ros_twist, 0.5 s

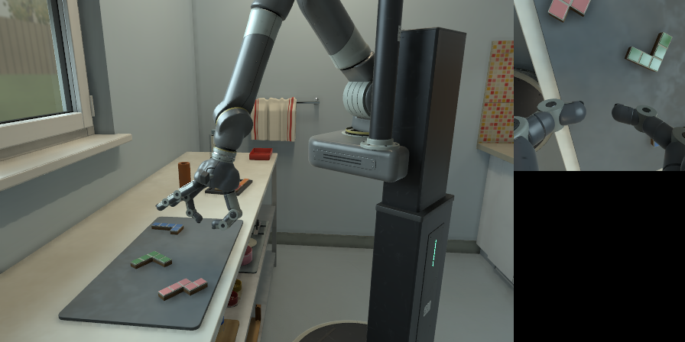R 252 454 104, 12 26 -96, 89 41 22, 29, tips 0 -27 158, 30 124 157, 0 25 160, -30 125 157. Camera -468 965 479, 69 -67 -26, -70 -72 -1

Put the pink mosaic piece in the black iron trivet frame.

twist: {linear: {x: -0.145, y: 0.137, z: -0.033}, angular: {x: -0.23, y: 0.26, z: -0.58}}
gripper: {position: 0.029}
thumb: {thumb_x: 0.000, thumb_y: 0.000, thumb_z: 0.000}
index: {index_x: 0.000, index_y: 0.000, index_z: 0.000}
middle: {middle_x: 0.000, middle_y: 0.000, middle_z: 0.000}
ring: {ring_x: 0.000, ring_y: 0.000, ring_z: 0.000}
